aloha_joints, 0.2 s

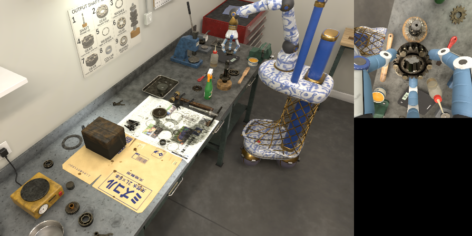R joints -65 18 -44 101 28 69 18, 406 263 264, -10 22 -97, 99 -9 -13, 60, tips 0 -39 146, 32 19 146, -32 19 146. Torso joints 584. Base. Camera -318 2015 1248, 42 -63 -66, -83 -56 1
[-1.131, 0.318, -0.759, 1.762, 0.497, 1.202, 0.308, 0.42, 0.000, -0.039, 0.146, 0.032, 0.019, 0.146, -0.032, 0.019, 0.146, 0.584, 0.000, 0.000, 0.000]

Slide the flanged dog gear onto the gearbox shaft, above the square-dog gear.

[-1.164, 0.330, -0.780, 1.752, 0.519, 1.209, 0.294, 0.32, 0.000, -0.019, 0.140, 0.010, 0.006, 0.137, -0.009, 0.005, 0.136, 0.585, 0.000, 0.000, 0.000]
